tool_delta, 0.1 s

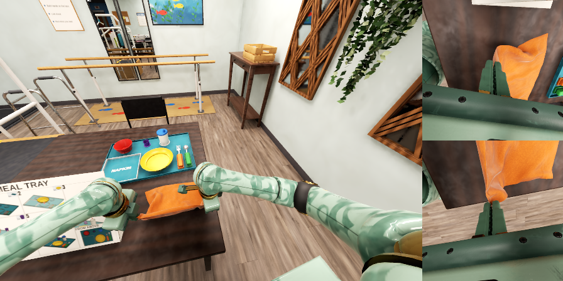R -13 543 265, -4 99 13, -26 -14 96, 2. L -281 543 214, -1 99 15, 2 -15 99, 2. Base. Head -18 40. Camera 678, 0 64 77, 100 0 0

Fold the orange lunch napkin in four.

R498456532506497500502 L497456531507501499498 B500500500
